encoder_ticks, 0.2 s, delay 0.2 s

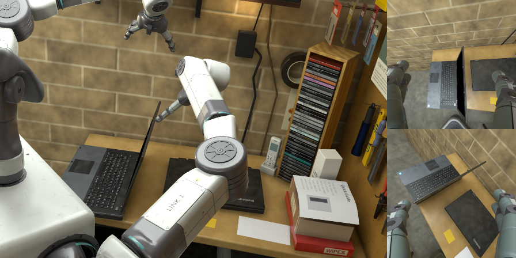R joints 107 -4 -90 59 121 -56 44, 611 249 457, 10 69 -72, 95 16 28, 126, tips 0 -75 146, 12 74 147, -12 74 147. L joints -32 146 45 67 -86 90 -37, 621 413 613, 38 53 -76, 66 -73 -18, 126, tips 0 75 145, 12 -74 147, -12 -74 147. Torso joints 420. Camera -223 -662 1073, 62 61 -49, 74 -66 12
3271,2005,1019,2717,3422,1415,2546,126,0,-75,146,12,74,147,-12,74,147,1682,3704,2563,2810,1064,3068,1626,126,0,75,145,12,-74,147,-12,-74,147,420

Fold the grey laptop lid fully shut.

3266,1998,1008,2711,3415,1456,2588,126,0,-75,146,12,74,147,-12,74,147,1655,3715,2595,2786,1022,3079,1648,126,0,75,145,12,-74,147,-12,-74,147,419
